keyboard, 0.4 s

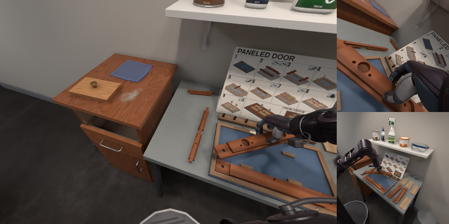R 331 413 261, -1 100 0, -25 0 97, 25, tips 13 15 105, 19 52 106, 5 52 105, -8 36 47, -19 35 43. Base. Camera 515, 0 74 67, 100 0 0

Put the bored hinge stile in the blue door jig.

> d26 f18 w11 e13 x15
